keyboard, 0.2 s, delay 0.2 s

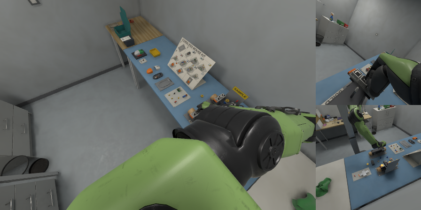R 302 716 335, -32 94 12, -75 -33 58, 0, tips 21 45 80, 17 48 124, 6 43 75, -10 40 66. Base. Camera 839, 0 88 48, 100 0 0

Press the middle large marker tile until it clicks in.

> f4 s1 e1 index -1 3 1
